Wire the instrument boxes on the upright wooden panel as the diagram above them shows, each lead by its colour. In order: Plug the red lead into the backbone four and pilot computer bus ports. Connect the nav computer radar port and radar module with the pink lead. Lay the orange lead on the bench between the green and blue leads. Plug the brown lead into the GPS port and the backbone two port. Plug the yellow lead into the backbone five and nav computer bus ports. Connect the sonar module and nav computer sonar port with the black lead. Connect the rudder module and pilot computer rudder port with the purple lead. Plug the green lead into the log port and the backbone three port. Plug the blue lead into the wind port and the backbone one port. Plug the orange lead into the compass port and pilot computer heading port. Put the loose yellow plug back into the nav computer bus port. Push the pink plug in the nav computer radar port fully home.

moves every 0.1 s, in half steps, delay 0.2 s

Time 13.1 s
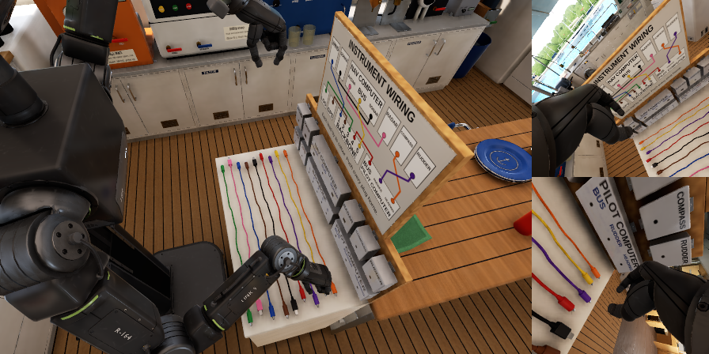C555 R533689286511587452598499521013t512521604i513557605m505536562r492534556l482533551e446656256 L502571368500600500403500477012t512478604i513443606m505463562r492466555l482467550e424526417

R470508513472498495500e465520551
R477506509480498497500e475514537
R486504505486500499500e486508525
R491500502
R496498501
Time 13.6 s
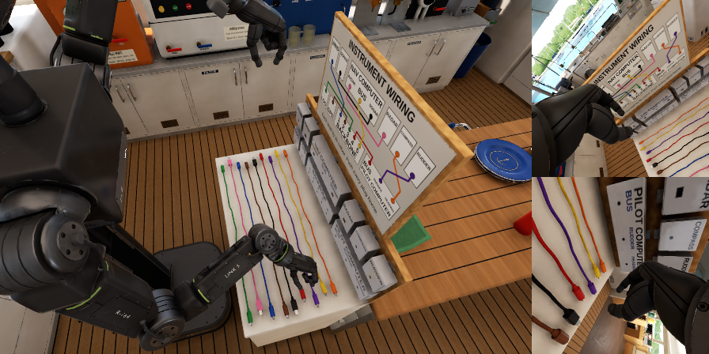C555 R527692289516574435597499523013t512521604i513557605m505536562r492534556l482533551e439660265 L502571368500600500403500476012t512478604i513443606m505463562r492466555l482467550e425526417

hold
hold
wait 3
R501500496
hold
R499500496
